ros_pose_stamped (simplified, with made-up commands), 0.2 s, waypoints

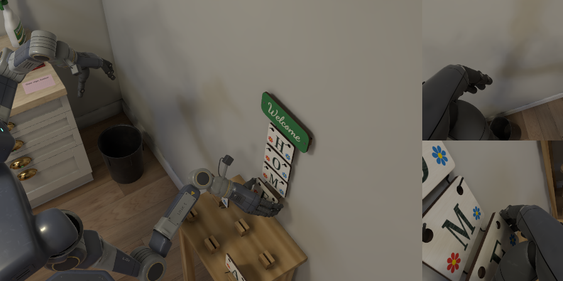R 687 -377 153, 85 -15 -50, -18 -98 -1, 96, tips 15 -12 122, 21 111 120, 4 108 123, -12 110 120, -27 102 103. L 454 158 425, 0 0 -100, -100 0 0, 96, tips 15 12 123, 21 -106 124, 4 -106 125, -13 -107 122, -28 -104 102. Base. Camera -23 -852 1428, 44 46 -77, 72 -70 0
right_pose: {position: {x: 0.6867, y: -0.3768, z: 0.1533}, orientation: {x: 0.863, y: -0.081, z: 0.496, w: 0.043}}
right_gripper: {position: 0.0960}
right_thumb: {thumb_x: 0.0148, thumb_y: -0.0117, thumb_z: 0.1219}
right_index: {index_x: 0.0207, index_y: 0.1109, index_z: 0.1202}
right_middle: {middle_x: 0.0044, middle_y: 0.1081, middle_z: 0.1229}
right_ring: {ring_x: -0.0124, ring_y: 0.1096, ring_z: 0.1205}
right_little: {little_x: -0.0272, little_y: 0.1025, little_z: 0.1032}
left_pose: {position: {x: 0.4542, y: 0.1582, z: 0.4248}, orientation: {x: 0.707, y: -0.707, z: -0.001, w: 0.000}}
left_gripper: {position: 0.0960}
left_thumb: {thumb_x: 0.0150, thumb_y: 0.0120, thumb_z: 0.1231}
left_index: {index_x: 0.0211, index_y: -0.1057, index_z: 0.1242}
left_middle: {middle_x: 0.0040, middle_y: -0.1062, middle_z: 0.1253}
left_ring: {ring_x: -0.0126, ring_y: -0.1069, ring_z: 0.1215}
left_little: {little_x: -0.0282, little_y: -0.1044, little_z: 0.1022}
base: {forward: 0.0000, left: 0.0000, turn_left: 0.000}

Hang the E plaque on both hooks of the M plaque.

right_pose: {position: {x: 0.6955, y: -0.3788, z: 0.1482}, orientation: {x: 0.858, y: -0.081, z: 0.505, w: 0.043}}
right_gripper: {position: 0.0912}
right_thumb: {thumb_x: 0.0136, thumb_y: -0.0020, thumb_z: 0.1237}
right_index: {index_x: 0.0208, index_y: 0.1027, index_z: 0.1231}
right_middle: {middle_x: 0.0043, middle_y: 0.1066, middle_z: 0.1231}
right_ring: {ring_x: -0.0122, ring_y: 0.1072, ring_z: 0.1210}
right_little: {little_x: -0.0279, little_y: 0.1046, little_z: 0.1014}
left_pose: {position: {x: 0.4538, y: 0.1583, z: 0.4249}, orientation: {x: 0.707, y: -0.707, z: -0.001, w: 0.000}}
base: {forward: 0.0001, left: 0.0000, turn_left: 0.000}
